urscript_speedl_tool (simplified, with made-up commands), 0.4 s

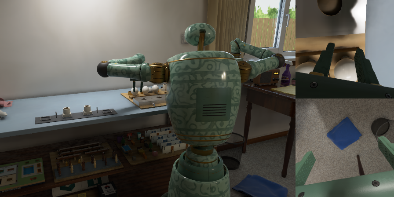R 614 346 1801, 0 100 0, -30 1 95, 110. L -65 443 1707, -5 100 7, -99 -4 -11, 36. Base. Camera 522, 0 28 96, 100 -1 0

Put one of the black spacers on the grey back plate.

right: speedl(in_tool([0.000, 0.000, 0.000, 0.00, 0.00, 0.00]), a=5)
right: rq_move(0)
left: speedl(in_tool([-0.102, -0.255, 0.017, 0.00, -0.07, -0.84]), a=5)
left: rq_move(171)
set_base([0.000, 0.000, 0.000])
